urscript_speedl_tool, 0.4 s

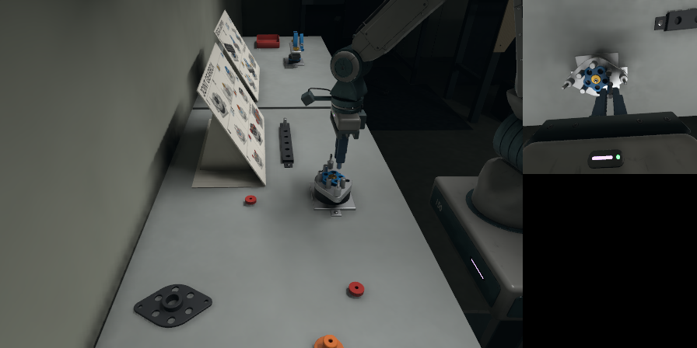R 184 460 781, -1 100 -1, 1 1 100, 10. Camera 563, -1 55 84, 100 1 0

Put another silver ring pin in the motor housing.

speedl(in_tool([-0.001, 0.002, 0.021, -0.02, -0.01, 0.00]), a=5)
rq_move(254)
